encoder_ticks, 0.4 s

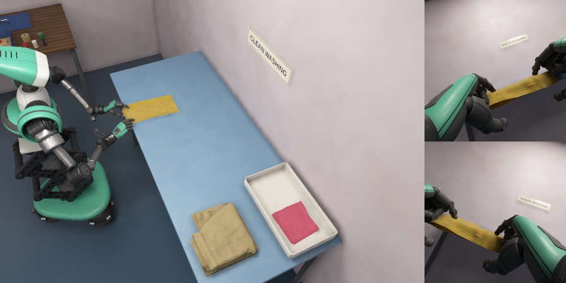R joints 32 46 -75 107 -82 -52 135, 497 -55 783, 77 41 -48, 53 0 85, 40, tips 15 9 124, 15 83 126, 6 44 74, -10 41 66, -22 40 59. L joints 36 49 -80 107 -81 -55 138, 496 75 779, 78 -40 -48, -52 0 -85, 40, tips 15 -9 124, 15 -84 125, 6 -43 74, -10 -40 67, -21 -39 59. Torso joints 206. Base. Camera 354 -1522 2320, 28 57 -77, 91 -42 2
2412,2572,1198,3263,1117,1459,3580,40,15,9,124,15,83,126,6,44,74,-10,41,66,-22,40,59,2460,2609,1134,3264,1127,1417,3613,40,15,-9,124,15,-84,125,6,-43,74,-10,-40,67,-21,-39,59,206,0,0,2048

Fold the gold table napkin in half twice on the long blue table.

2412,2569,1198,3258,1115,1460,3582,40,15,10,124,15,84,126,6,44,74,-10,41,66,-22,40,59,2462,2608,1134,3260,1127,1421,3619,39,15,-9,124,14,-83,125,6,-43,74,-10,-40,66,-22,-39,60,206,0,0,2048
